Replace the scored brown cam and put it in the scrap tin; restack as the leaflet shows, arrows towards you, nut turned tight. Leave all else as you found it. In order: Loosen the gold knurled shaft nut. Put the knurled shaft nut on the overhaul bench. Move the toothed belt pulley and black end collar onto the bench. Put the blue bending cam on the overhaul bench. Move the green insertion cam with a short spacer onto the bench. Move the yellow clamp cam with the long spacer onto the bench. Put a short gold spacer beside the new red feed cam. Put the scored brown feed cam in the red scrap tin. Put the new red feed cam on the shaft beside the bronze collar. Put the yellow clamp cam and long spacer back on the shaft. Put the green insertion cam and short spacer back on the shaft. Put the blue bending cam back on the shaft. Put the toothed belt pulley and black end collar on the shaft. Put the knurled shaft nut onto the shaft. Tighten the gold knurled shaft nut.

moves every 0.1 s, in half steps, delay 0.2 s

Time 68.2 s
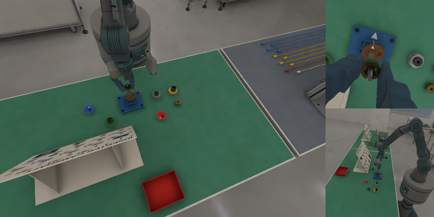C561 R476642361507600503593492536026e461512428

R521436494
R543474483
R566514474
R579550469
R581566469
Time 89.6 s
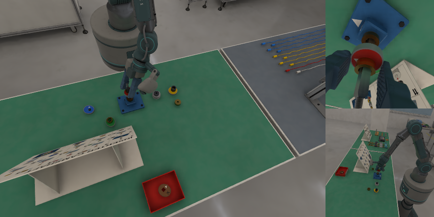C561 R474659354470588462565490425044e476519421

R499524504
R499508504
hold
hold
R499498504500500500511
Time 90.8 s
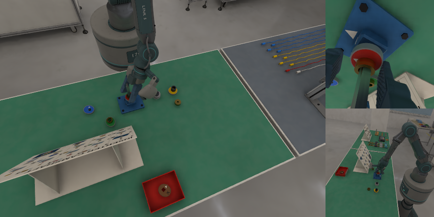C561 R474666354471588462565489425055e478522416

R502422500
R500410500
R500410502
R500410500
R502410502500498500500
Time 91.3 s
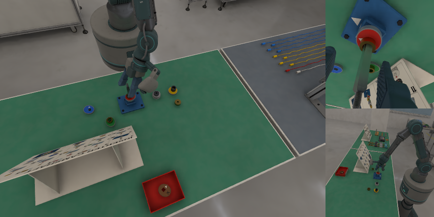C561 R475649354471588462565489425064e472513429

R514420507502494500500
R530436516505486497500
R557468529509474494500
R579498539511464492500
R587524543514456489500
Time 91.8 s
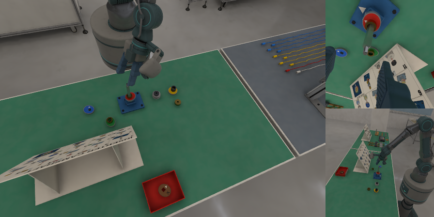C561 R479630356475589462570490430064e467507443

R582534542516450489500
R578548543520446488500
R583556544520444490500
R585562546521446492500
R585562548521446494500
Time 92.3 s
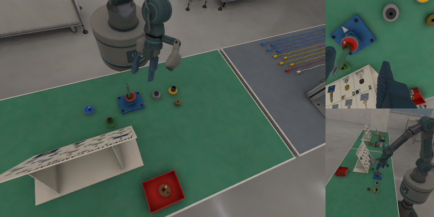C561 R500638366497595469592491462064e471508442

R583564548524446495500
R582564548524446497500
R582564548522446499500
R580562549521446502500
R566562542519454502500
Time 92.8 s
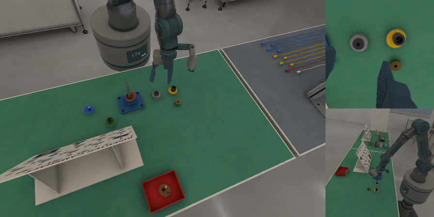C561 R521654376510599489599491506064e484516430

R549560531515464501500
R526552519508480500500
R510540510
R501522506
hold
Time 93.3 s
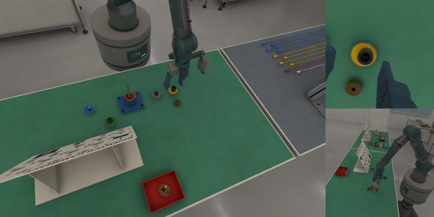C561 R535669384508600503593491535064e496526422

hold
R498498500
hold
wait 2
R496498501
hold
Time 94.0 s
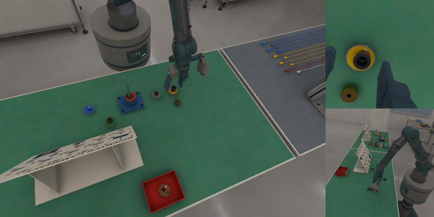C561 R535671384509600503593491535064e496526421

hold
hold
R500506500
R500518500
R498534500
R498542500
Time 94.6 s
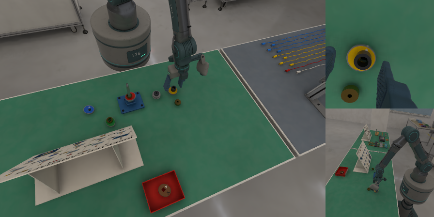C561 R534672384509600503593491535064e497527420

R494536501
R492520500
R492506500
hold
hold
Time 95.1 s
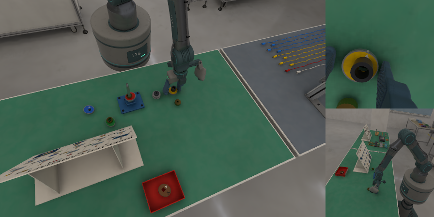C561 R533680383509600503593491535064e499532416

R500498500500500500494
hold
R498500500
hold
hold
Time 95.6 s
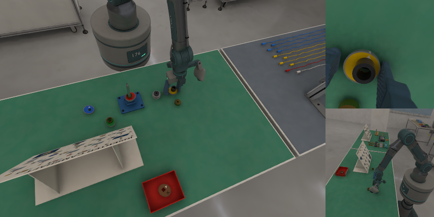C561 R533680383509600503593491535058e499532416

hold
R498498502500500500460
R498498502500500500460
R498498502500500500460
R500498502500500500490
R500488502500500500490
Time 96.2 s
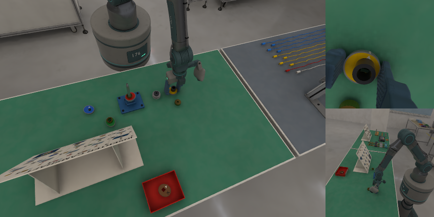C561 R533680383509600503593491535051e499532416

R500474500500500500490
R493448497
R483422495
R465406487
R442408477
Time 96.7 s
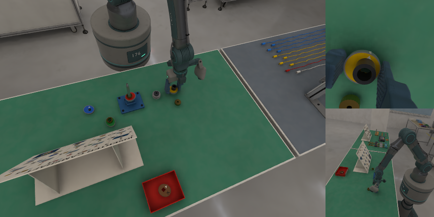C561 R533674383509600503593491535051e495526420

R426416470502498500500
R420420468
R420420470
R420420470
R420420470
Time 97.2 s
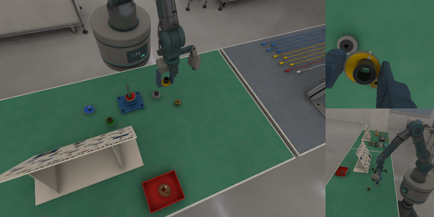C561 R517652377510599504593489535051e478515429

R418422468
R411432465
R404448463
R402468461
R402490461
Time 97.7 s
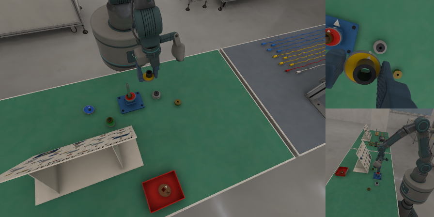C561 R496634369510599504593489535051e465509436

R422510469
R451526481
R480524494498498502500
R494512501
hold
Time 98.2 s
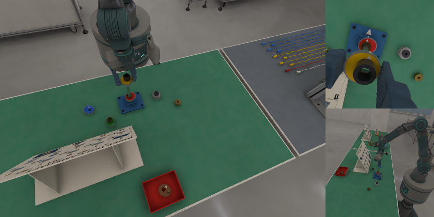C561 R477635361510599504593490535051e460511431

hold
hold
hold
hold
hold
R503496504
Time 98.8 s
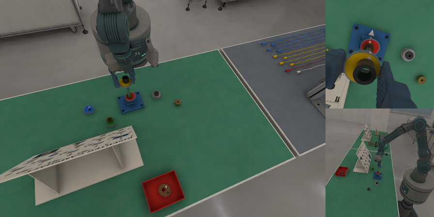C561 R477636361509600504593490536051e460511431

hold
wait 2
R498502502500502500500
R498510502
R498522502498502500500
R501530504
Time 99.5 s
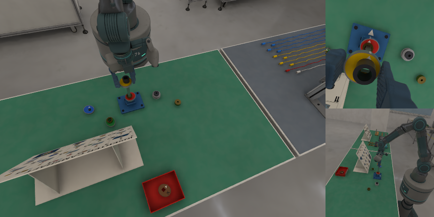C561 R477637361509599504593490535051e460511430

R501536504
R501538504
R500550502
R500564502
R500570502
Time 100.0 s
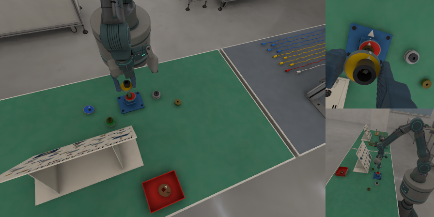C561 R477646361509600504593490535051e461515424

R500564502
R500544502
R500524502
R500506502
hold
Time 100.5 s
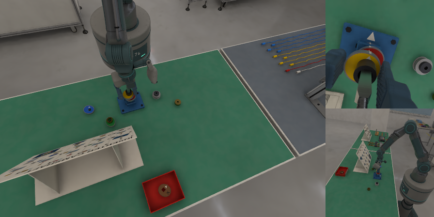C561 R477662361509600504593490535051e463521414

hold
R500500502502500500510
hold
R500500502500500500500
hold
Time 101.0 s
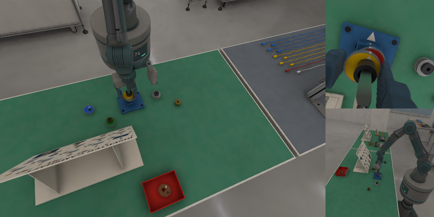C561 R477662361509600504593490535051e463521414

hold
hold
R501486504
R505470505
R507442505500500500495
R505416505
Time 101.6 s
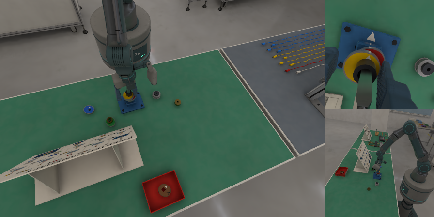C561 R477661361509600503593490535061e463520416

R500398502
R500392502
R495402497
R489420486
R475452466
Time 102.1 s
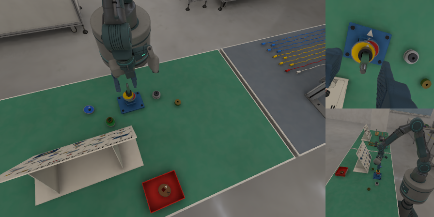C561 R478639362509600503593490535056e461511431

R458488445
R450528437
R451558439
R459576449
R464586456
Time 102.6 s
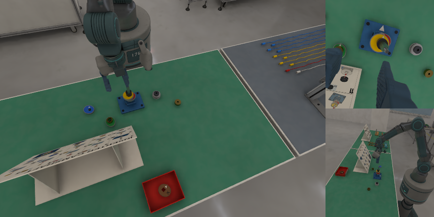C561 R469635350509599504593490535056e457515422

R467590460
R468592462498498500500
R470592463
R475592470
R483578479
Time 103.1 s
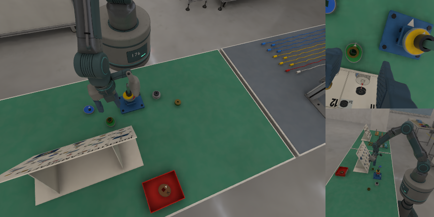C561 R460657339509599505593490536056e453529403

R492556491
R498532500
hold
hold
hold
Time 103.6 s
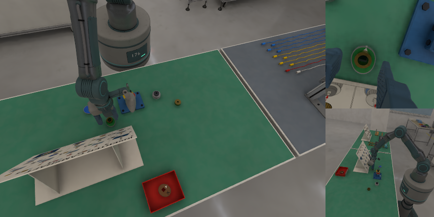C561 R457673335509599504593490536056e452537396

R500498502
R500502502
R500520502
R498538500
R496536501
R494522499498500500493
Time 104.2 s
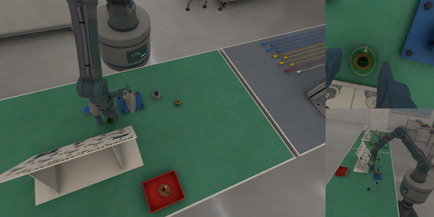C561 R457675335509600504593490536056e452540393

R494506499
hold
R498498500
R500498502500500500460
R500498502500500500460
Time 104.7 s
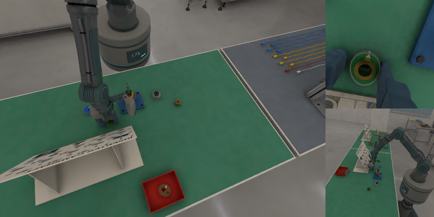C561 R456680334509600503593490536049e452542392

R501498504500500500490
R501498504500500500490
R501494504500500500490
R500480502
R500460502
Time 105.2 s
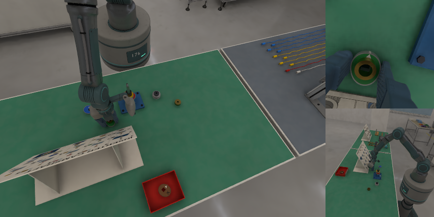C561 R456680334509600504593490536042e452542392

R500428502
R500400502
R498384502
R498382502
R500382502
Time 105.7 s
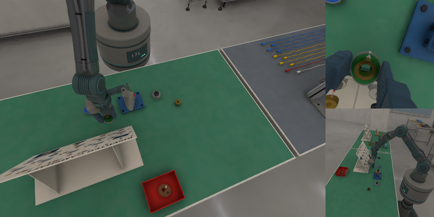C561 R456662334509600503593491536042e452532401

R505386505
R520406527
R537434550
R556466572
R565486587
